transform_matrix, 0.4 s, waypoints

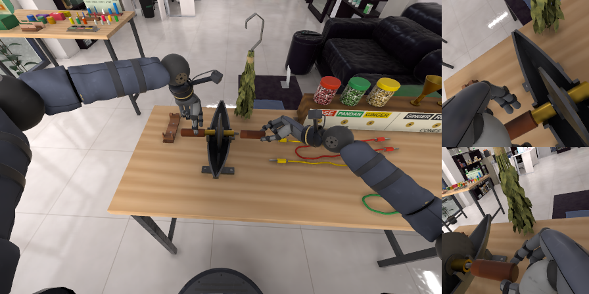R 576 -142 117, 3 82 -58, 100 -4 0, 14, tips 18 25 124, 16 64 126, 6 45 63, -10 43 56, -22 42 51. L 589 90 136, -38 -8 -92, -93 0 38, 53, tips 15 -12 124, 23 -81 126, 6 -81 126, -10 -40 66, -21 -39 59. Base. Camera 127 2 588, 64 1 -77, 1 -100 0
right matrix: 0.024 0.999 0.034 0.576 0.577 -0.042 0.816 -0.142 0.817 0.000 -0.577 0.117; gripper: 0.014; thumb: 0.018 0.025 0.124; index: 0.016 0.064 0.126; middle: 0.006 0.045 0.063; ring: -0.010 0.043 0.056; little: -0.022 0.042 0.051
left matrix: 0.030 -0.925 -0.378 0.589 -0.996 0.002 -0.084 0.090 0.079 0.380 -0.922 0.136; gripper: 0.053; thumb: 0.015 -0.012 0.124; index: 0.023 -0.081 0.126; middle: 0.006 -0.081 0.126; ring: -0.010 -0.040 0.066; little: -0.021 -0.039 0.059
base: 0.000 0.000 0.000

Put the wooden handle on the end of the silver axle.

right matrix: 0.023 0.999 0.035 0.576 0.578 -0.042 0.815 -0.142 0.816 0.001 -0.578 0.118; gripper: 0.000; thumb: 0.018 0.046 0.118; index: 0.019 0.043 0.118; middle: 0.006 0.044 0.063
left matrix: 0.030 -0.925 -0.378 0.589 -0.996 0.002 -0.084 0.089 0.079 0.379 -0.922 0.131; gripper: 0.045; thumb: 0.015 -0.017 0.125; index: 0.023 -0.076 0.126; middle: 0.006 -0.076 0.126
